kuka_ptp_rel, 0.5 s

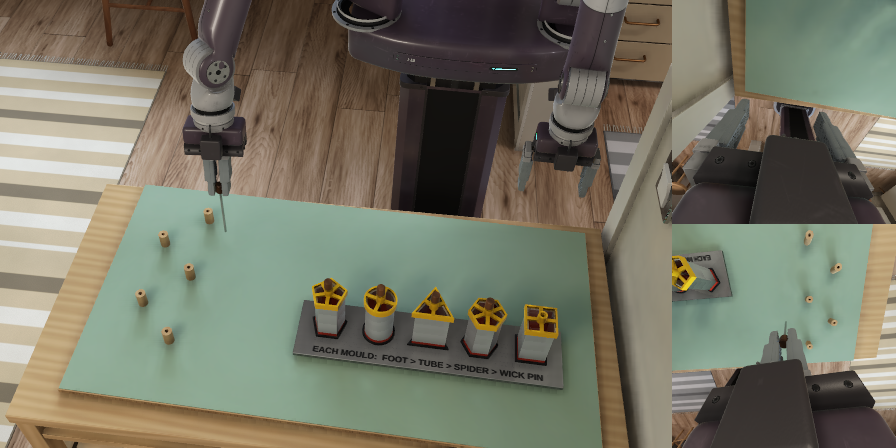R joints 33 19 40 89 20 23 -57, 431 -393 1073, 23 1 -97, 10 -99 1, 12. L joints -3 -4 63 105 0 16 3, 312 174 1039, 0 0 -100, 0 -100 0, 94. Torso joints 877. Base. Camera 1284 -67 2018, -64 -9 -76, -14 99 0

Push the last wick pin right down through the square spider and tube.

R: PTP_REL {A1 -17.30, A2 -4.34, A3 -1.41, A4 6.91, A5 -4.67, A6 -2.90, A7 16.34}
R: GRIP(0.0)
